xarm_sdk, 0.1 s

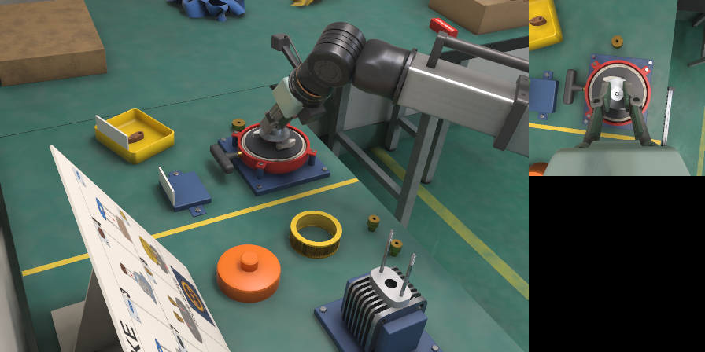R 711 476 83, 56 9 -83, 15 -99 0, 20. Base. Camera -44 912 643, 69 -39 -62, -45 -89 6
arm.set_servo_cartesian([711.0, 475.8, 82.7, -179.7, -34.3, 8.5])
arm.set_gripper_position(175)
base.move(0.0, 0.0, 0.0)

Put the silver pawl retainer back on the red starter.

arm.set_servo_cartesian([710.9, 475.7, 76.8, -179.7, -34.2, 8.5])
arm.set_gripper_position(0)
base.move(-0.1, 0.0, 0.0)
